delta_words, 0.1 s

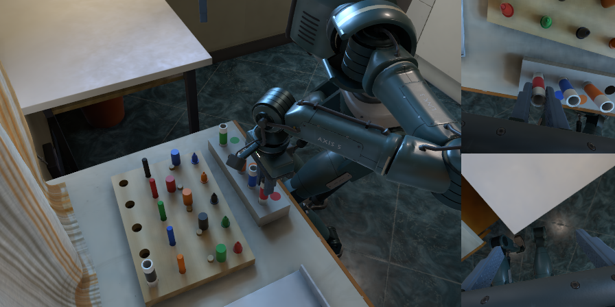R -74 505 1033, 0 100 0, -7 0 100, 110. L 80 626 486, 0 100 0, -43 0 90, 19. Base. Camera 727, 1 74 68, 100 -1 0

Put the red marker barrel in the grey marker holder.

R right 0 L down 10 tipaway 0 close 3 B500500500
